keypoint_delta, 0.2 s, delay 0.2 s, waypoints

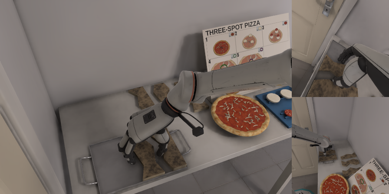R -9 701 480, -2 100 1, -98 -1 -20, 71, tips 21 20 176, 34 111 178, 9 112 178, -14 57 92, -30 55 85. Base. Camera 726, -1 68 74, 100 1 0

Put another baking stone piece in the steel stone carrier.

R494497498511498502502503500t499500500i500500500m500500500r499500502l500500499 B500500500
